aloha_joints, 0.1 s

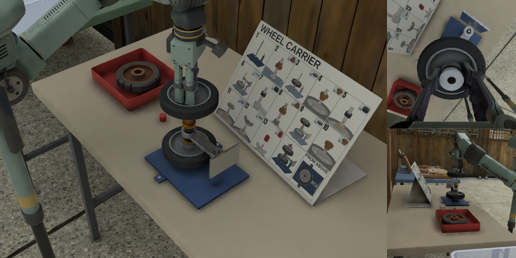R joints 18 117 74 90 62 104 -36, 390 -454 238, 0 0 -100, -99 -17 0, 42. Torso joints 567. Base. Camera -391 -926 915, 65 38 -66, 51 -86 0
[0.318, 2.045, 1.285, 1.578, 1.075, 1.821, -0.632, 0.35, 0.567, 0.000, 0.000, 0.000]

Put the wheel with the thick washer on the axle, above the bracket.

[0.309, 2.026, 1.298, 1.610, 1.089, 1.796, -0.642, 0.27, 0.567, 0.000, 0.000, 0.000]
